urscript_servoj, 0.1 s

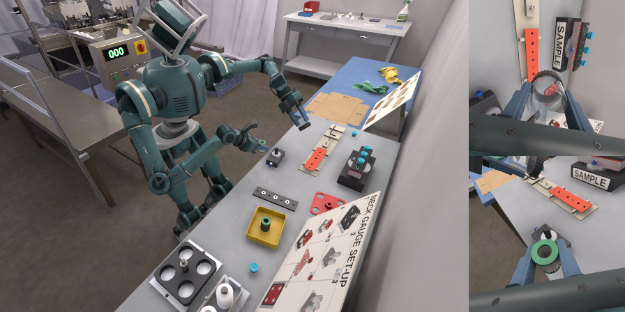R joints 43 16 -53 113 -132 64 3, 440 102 115, 33 77 -55, 92 -40 -1, 33. L joints 65 76 -62 126 -127 59 136, 507 294 172, 75 -11 -65, 64 -13 76, 51. Torso joints 381. Base. Camera 869 -592 754, -49 57 -65, 76 65 0
servoj([0.7448, 0.2860, -0.9177, 1.9636, -2.3124, 1.1094, 0.0522]) # right
rq_move(179) # right
servoj([1.1279, 1.3292, -1.0777, 2.1994, -2.2216, 1.0382, 2.3661]) # left
rq_move(137) # left
set_torso([0.381])
set_base([0.000, 0.000, 0.0000])

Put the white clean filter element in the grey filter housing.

servoj([0.7864, 0.1784, -0.9520, 1.8338, -2.3495, 1.0856, 0.0466]) # right
rq_move(204) # right
rq_move(161) # left
